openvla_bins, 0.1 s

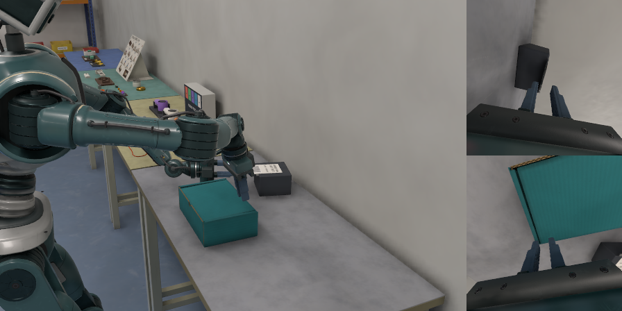R 27 107 1308, 17 89 42, -37 -34 86, 19. L 8 46 1604, 100 1 2, 2 -94 -34, 26. Base. Camera 706, -1 -93 -36

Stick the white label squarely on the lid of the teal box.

128 128 128 128 128 128 44 128 129 128 130 129 128 59 128 128 128
